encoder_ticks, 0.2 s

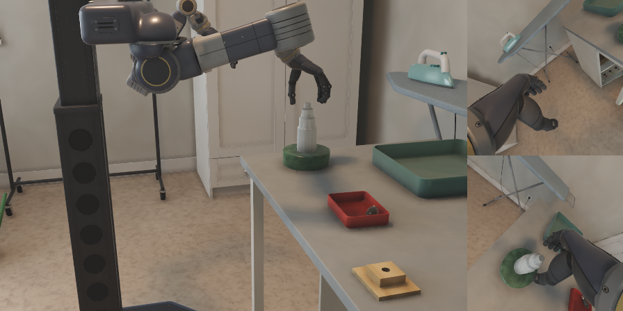R joints 15 106 -92 93 69 -79 81, 514 16 1000, 0 0 -100, 100 3 0, 68, tips 15 5 125, 21 89 126, 4 89 125, -12 89 121, -27 90 109. L joints -89 -66 143 109 76 -108 -1, 348 448 1047, 0 0 -100, -100 0 0, 73, tips 15 -3 124, 21 -91 125, 4 -91 125, -12 -92 122, -28 -93 108. Torso joints 523. Base. Camera -3 -1386 1312, 20 93 -31, 98 -21 -2
2214,3259,997,3108,2838,1150,2970,68,15,5,125,21,89,126,4,89,125,-12,89,121,-27,90,109,1030,1300,3675,3291,2911,814,2039,73,15,-3,124,21,-91,125,4,-91,125,-12,-92,122,-28,-93,108,523,0,0,2048

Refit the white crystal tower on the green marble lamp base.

2289,3289,1062,3151,2880,1121,2929,76,15,0,125,21,93,126,4,93,125,-12,93,121,-28,95,107,1029,1298,3677,3291,2913,813,2042,74,15,-3,124,21,-92,125,4,-91,125,-12,-92,122,-28,-94,107,522,0,0,2048
